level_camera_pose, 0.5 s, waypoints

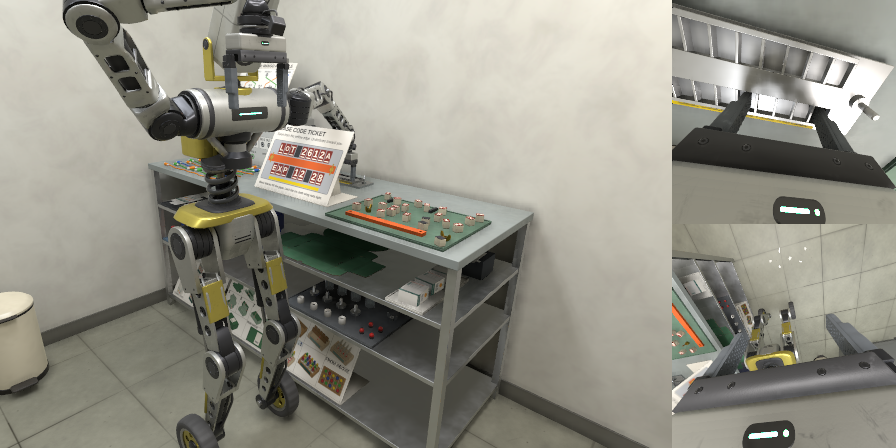R -152 59 879, 0 100 0, -66 0 -75, 110. L 47 452 1884, 0 100 0, 75 0 -66, 86. Base. Camera 1326, 1 34 94, 100 -2 0
R462515470500600500434500425110 L512613721500600500575500434086 B500500500

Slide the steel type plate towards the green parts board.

L513613720500600499574499433060
